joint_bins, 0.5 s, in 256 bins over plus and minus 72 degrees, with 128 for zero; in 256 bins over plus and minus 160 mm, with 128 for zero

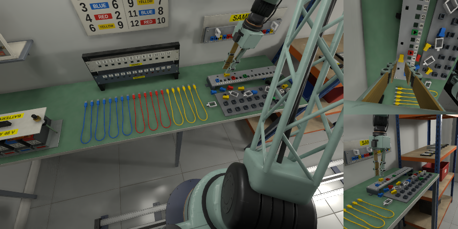R joints 28 41 105 14 39 50, 700 -296 957, 1 18 -98, -100 0 -1, 31. Torso joints 163. Base. Camera 48 195 1579, 53 -12 -84, -22 -98 0

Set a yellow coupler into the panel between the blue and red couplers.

111 123 140 68 111 197 44 128 128 128 128
